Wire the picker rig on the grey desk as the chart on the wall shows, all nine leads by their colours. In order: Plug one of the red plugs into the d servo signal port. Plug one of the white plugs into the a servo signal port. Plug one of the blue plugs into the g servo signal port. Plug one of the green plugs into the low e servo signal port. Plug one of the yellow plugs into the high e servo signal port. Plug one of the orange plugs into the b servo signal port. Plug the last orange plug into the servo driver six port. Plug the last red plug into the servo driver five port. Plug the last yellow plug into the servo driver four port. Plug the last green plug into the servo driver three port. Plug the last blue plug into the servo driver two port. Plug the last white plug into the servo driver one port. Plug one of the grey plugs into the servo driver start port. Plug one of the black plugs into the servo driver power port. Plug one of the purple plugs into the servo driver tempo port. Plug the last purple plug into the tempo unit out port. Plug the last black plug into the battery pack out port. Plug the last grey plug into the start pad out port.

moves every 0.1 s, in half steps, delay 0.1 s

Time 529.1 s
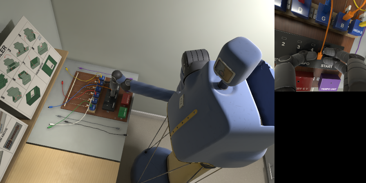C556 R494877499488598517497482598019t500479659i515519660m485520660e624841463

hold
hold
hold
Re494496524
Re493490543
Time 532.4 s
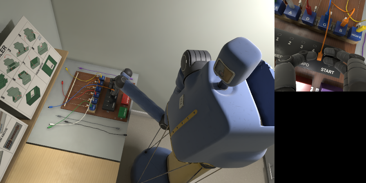C556 R493876499459591503492493599019t500479659i515520660m485520660e595845417

R501474499e530504530
R503444500e559506560
R506420500e567504572
R506426500e543500551
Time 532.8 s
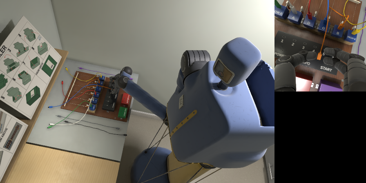C556 R493866498460592504492493599019t500479659i515520660m485520660e608846430

R501448499e514498524
R498470496
R500480497
R501488499
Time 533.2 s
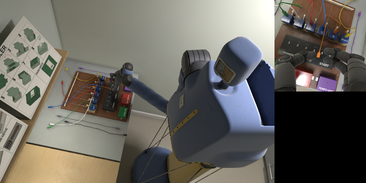C556 R493859498460591503492493599019t500479659i515520660m485520660e612845435

hold
hold
hold
hold
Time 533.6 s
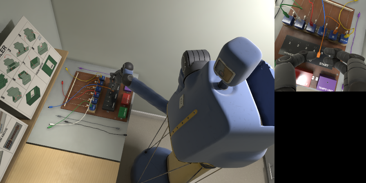C556 R493858498459591503492493599019t500479659i515520660m485520660e612845435

hold
R504496501
R506496505501502499500
R507496510504504498500e506500505
R508496512506506497500e506500500
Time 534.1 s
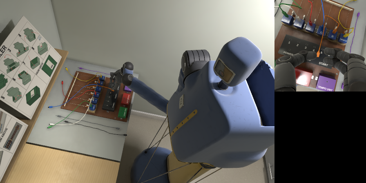C556 R494858499460592504492492599019t500479659i515520660m485520660e612845436

R510496512506506497500
R513494518507506498500e511498502
R515494522508508500500e511500497
R512492522508510500500e514500499
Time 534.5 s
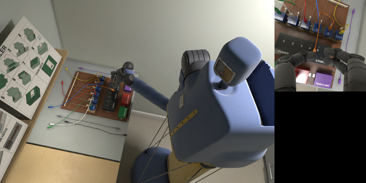C556 R496858504462592511498487599019t500479659i515520660m485520660e617845438

R512490525511510500500e519498506
R512488528511510500500e520496505
R512486528511510502500e520496502
R510484528513512504500e521496501
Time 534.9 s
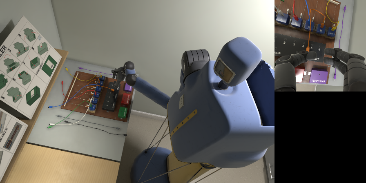C556 R498856510464591521505480598019t500479659i515520660m485520660e622844442

R508482527513512504500e527496500
R507480525514510505500e527496500
R504476522513510509500e527496495
R501474520513510512500e525496491
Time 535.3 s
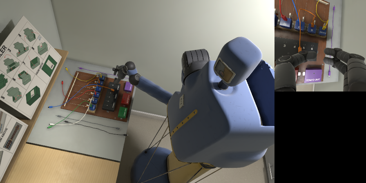C556 R499853517463587532514471595019t500479659i515520660m485520660e631842447

R498474514513508512500e526494489
R495474512512508514500e526494483
R492472506509506517500e526496481
R489470498508504518500e524498474
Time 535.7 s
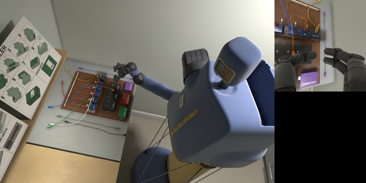C556 R498848520458581541523465591019t500479659i515520660m485520660e641839454

R488470489506502520500e524496471
R487468485504502522500e524496468
R485464484501504525500e525496479
R488458486498506526500e527490500
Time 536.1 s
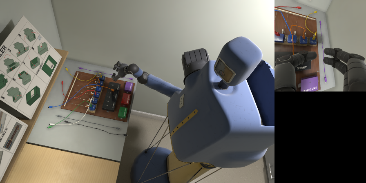C556 R495842519448572545530466589019t500479659i515520660m485520660e649835458

R488454486495508526500e528486517
R488454483493506526500e533478535
R486458476490504526500e534474545
R482468470490498523500e531472555
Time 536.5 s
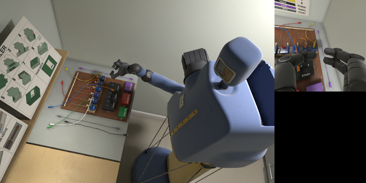C556 R492832516438564544540478589019t500479659i515520660m485520660e655831465

R470484464494490516500e518476563
R463502463496482507500e500480565
R462516465497478500500e488482566
R466524466498476496500e484484564
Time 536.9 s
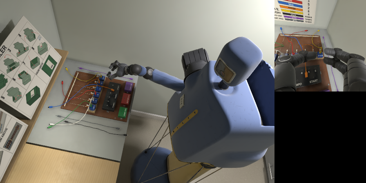C556 R485832509430562535532483593019t500479659i515520660m485520660e655828474

R475528468497476494500e483484563
R483530468495478493500e483484563
R492532471494480492500e478480562
R496532475494480489500e478482562
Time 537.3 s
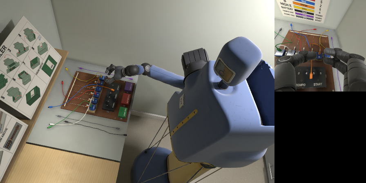C556 R481838503428565523517484597019t500479659i515520660m485520660e652827484

R503534479492480488500e478482559
R508532483494482486500e478482559
R514532485494486486500e480482555
R517530488494486486500e479482552
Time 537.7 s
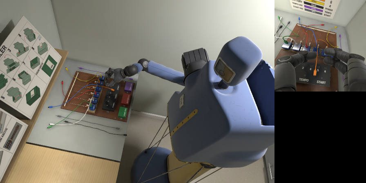C556 R482845499432572512504488599019t500479659i515520660m485520660e648824492

R519528491495488485500e479482549
R521526495495490485500e478482548
R522524496495490485500e479484543
R523520499495492485500e480486539
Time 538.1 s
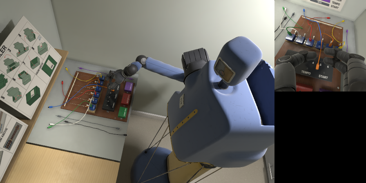C556 R486852497438579504496491600019t500479659i515520660m485520660e645822499

R521518501497494486500e482486535
R521516501498494487500e484488532
R521512501497494489500e486490530
R520510502495496490500e488490525
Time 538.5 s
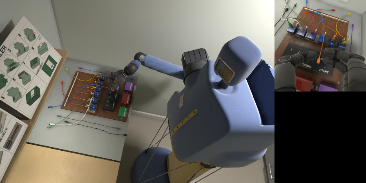C556 R491856497445584500491494599019t500479659i515520660m485520660e643820504

R516508504497498492500e489492520
R513506504498498493500e491492516
R510504501500498494500e492494512
R508502500498498496500e495496509
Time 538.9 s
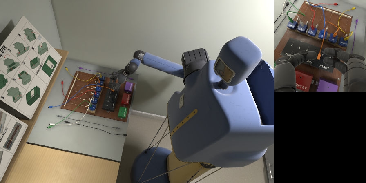C556 R494858498449586498489496599019t500479659i515520660m485520660e642819506

hold
hold
hold
R500522497e513494501
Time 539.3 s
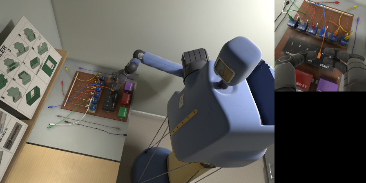C556 R494858498450587497489497599019t500479659i515520660m485520660e641819507

R500548497e521502484
R499556499503500500500
R500550497
R500534497
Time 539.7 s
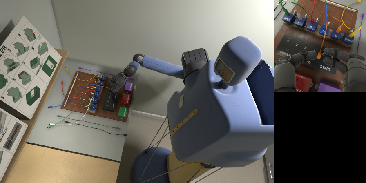C556 R494869498451587498489496599019t500479659i515520660m485520660e644820502

R501522499
R501508499
hold
hold
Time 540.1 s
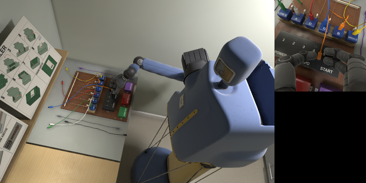C556 R494872498450587498489496599019t500479659i515520660m485520660e645822499

R500502497503502500500
R498508496506504500500
R498510496
R498510496
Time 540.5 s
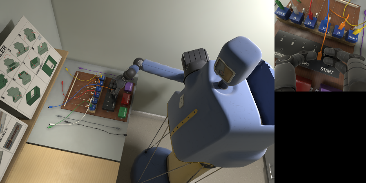C556 R493874498451587501490494599019t500479659i515520660m485520660e645823497

R499506499
R500504500
hold
R501500499
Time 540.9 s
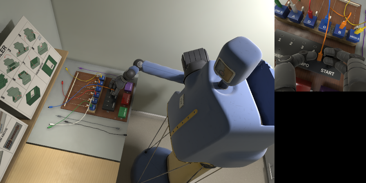C556 R493876498451587501490494599019t500479659i515520660m485520660e646823496

hold
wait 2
Rt500505500i500495500m500495500
hold
Rt500505500i500495500m500494500
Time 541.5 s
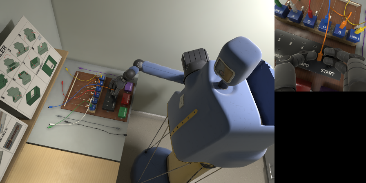C556 R493876498450587501490494599014t500481659i515517660m485518661e646823495

Rt500504500i500495500m500494500
Rt500503500i500495500m500494500
Rt500498500i500495500m500500499
Rt500500499i500499499m500498499
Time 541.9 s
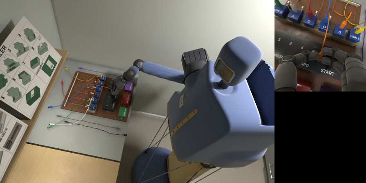C556 R493876498450587501490494599006t500484660i515513661m485513661e646823495

Rt500503498i500498498m500496498
Rt500506497i500497498m500495498
hold
hold
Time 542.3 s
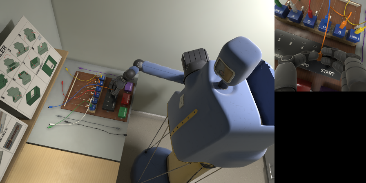C556 R493876498450587501490494599005t500484659i515512660m485512660e646823495

Rt500504498
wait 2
R500496497
R500494497
R501492499
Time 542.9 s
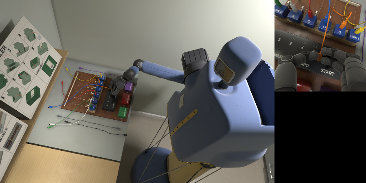C556 R493875498450587501490494599005t500484659i515512660m485512660e645823495

R501492499
R501492499
hold
hold
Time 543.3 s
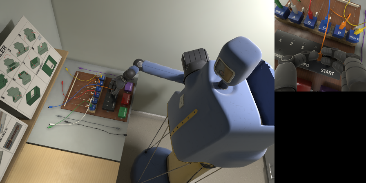C556 R493874498450587501490494599005t500484659i515512660m485512660e645823496

hold
R499492504504500520500
R499486513506502538500
R504484520508504551500t500505497
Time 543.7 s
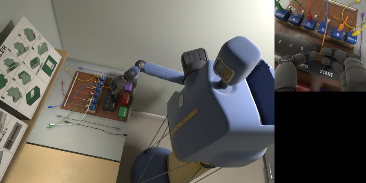C556 R492874499444583501491492599005t500484659i515512660m485512660e649824492

R501482528509506558500
R500488533511508562500t500506497i500496498m500495498
R497494538513508566500
R496498537513508566500
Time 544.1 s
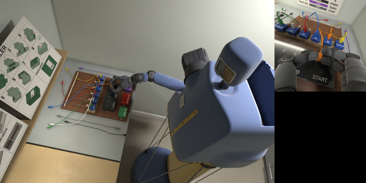C556 R490870505416554507498485599005t500484659i515512660m485512660e666826465

R496502534511508559500
R497504524509506549500
R498504517507504534500
R499504510505504521500
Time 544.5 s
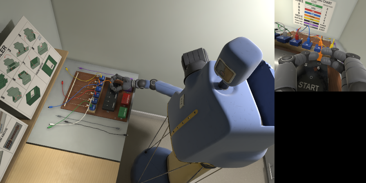C556 R489870512402517513509480597005t500484659i515512660m485512661e667829447

R499500504503502511500
hold
hold
hold
hold
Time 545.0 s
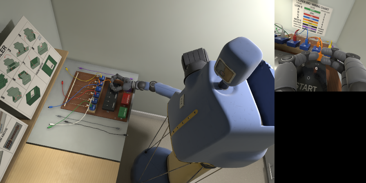C556 R489870513402512514511479597005t500484659i515512660m485512661e665830446

hold
R500500497
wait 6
R499498499
R499500499
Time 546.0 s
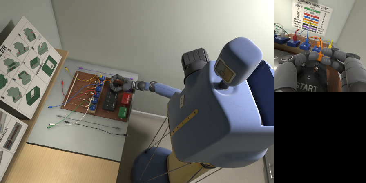C556 R489870513402512514511479597005t500484659i515512660m485512661e665830446

R499504499
hold
R500502497
R501502499
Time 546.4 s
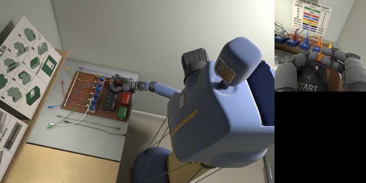C556 R489871513402512514511479597005t500484659i515512660m485512661e665830446

R501504499
hold
R499502499
R500498497
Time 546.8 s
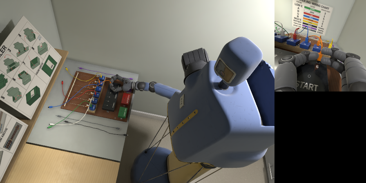C556 R489872513402512514511479597005t500484659i515512660m485512661e665830446

hold
hold
hold
hold
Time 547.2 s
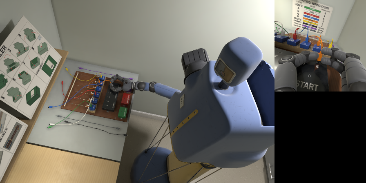C556 R489872513402512514511479597005t500484659i515512661m485512661e665830446

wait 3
R501498499
hold
hold
R500500497
R501500496
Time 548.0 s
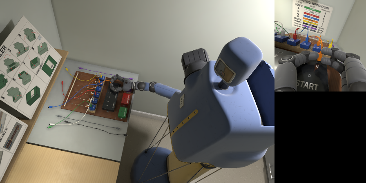C556 R489872513402512514511479597005t500484659i515512661m485512661e665830446

hold
R500500497
hold
R499502499
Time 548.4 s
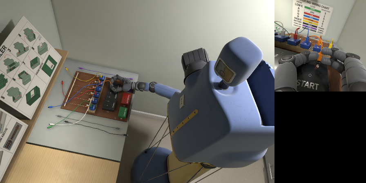C556 R489872512402512514511479597005t500484659i515512661m485512661e665830446

R500502500
hold
hold
R500502500499500501500t500507496i500495497m500493497
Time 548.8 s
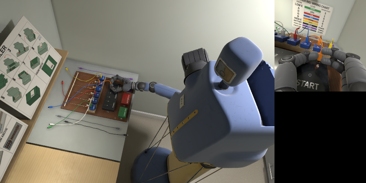C556 R489873513402512514511479597005t500484659i515512661m485512661e665830446

R500502500496500502500t500510494i500492495m500491495
R500504500496502502500t500512494i500491495m500490495
R500504500497504500500
R500506500497500500500
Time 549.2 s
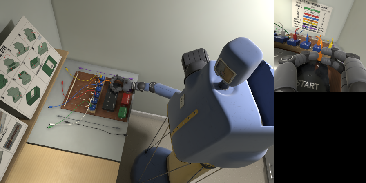C556 R489873513402511515512481597005t500485659i515512661m485513661e664831444

R500506500497496500500t500511493
R500506503497498500500
R500508500497504500500
R500508500500502500500
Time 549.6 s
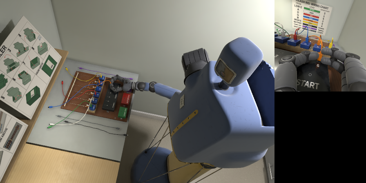C556 R489873513402512514511483598005t500485659i515512661m485512661e664831445

R500510500500498500500
hold
hold
hold
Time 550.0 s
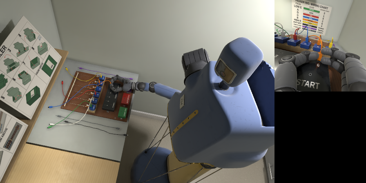C556 R489873513402511513511484598005t500485659i515511661m485513661e664831446

R500508500501498499500t500514491i500489493m500487493
hold
R500510500500502500500t500515491
R501510499500506500500
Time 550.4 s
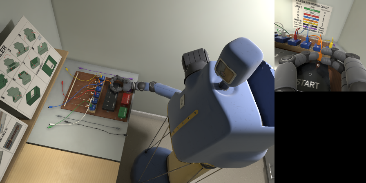C556 R489873513401512513511483598005t500485659i515511661m485513661e664831446

R500508500500502500500
R500508500501496499500
R499508501
R499508501500502500500
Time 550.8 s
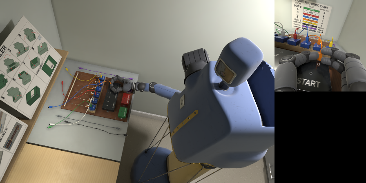C556 R489874513402512513511483598004t500485659i515511660m485513661e664830446

hold
hold
R499502499t500511493i500491495m500489494
R499498499t500504498i500497499m500496499
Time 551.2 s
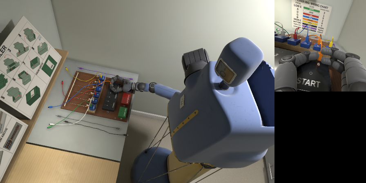C556 R489874513402512514512483598004t500485659i515511660m485513661e664831445

Rt500499500i500501500m500501500
R499498499t500498500i500502500m500502500
R501498499t500496500i500504500m500504500
R503498497t500495500i500505500m500505500
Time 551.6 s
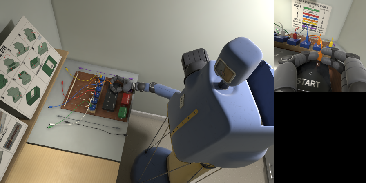C556 R489874513402512514512483598007t500484659i515512661m485514661e664831445

Ri500505500m500505500
R501498499t500499499m500504499
hold
Ri500501499m500500499
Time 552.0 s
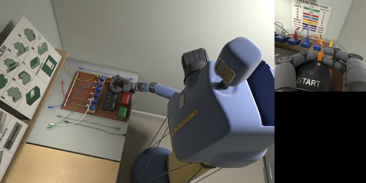C556 R490874513402512514512483598017t500479659i515518661m485519660e664830445

R501496499t500501500m500499500
R507494498
R514490497
R527486495
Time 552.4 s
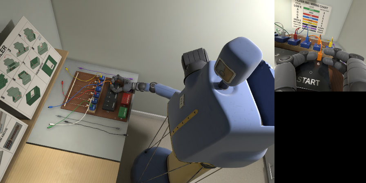C556 R491873513402512514512483598016t500480658i515518660m485519660e666830444

R537476493503500500500t500498500i500502500m500501500
R535444492518502495500
R524412492535504492500
R500396492548500487500m500501500
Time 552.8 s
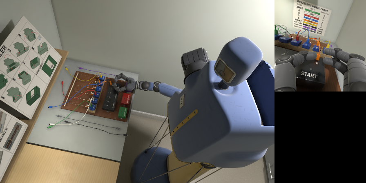C556 R498862511402513517512470595019t500479659i515520660m485519660e674825442

R483404495549496485500
R483438498532496492500
hold
hold
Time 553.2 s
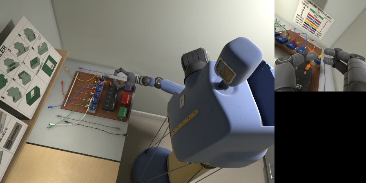C556 R495849511403516519508448585019t500478658i515520660m485520660e677823446

R500498497
R494494497504498498500
R472474498522494493500
R446454499540488486500
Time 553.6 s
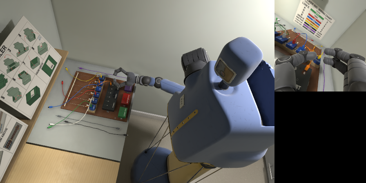C556 R493847511403516518505443582019t500478658i515520660m485520660e676823448

R428452501552484480500
R421462500553484478500
R415470501553486478500
R415478501551486477500
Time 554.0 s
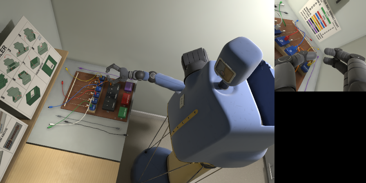C556 R479840511404523515489419558019t500478658i515520660m485520660e669825463

R415484501551486474500
R414490499551486474500
R411494499551488474500
R409498501550488473500
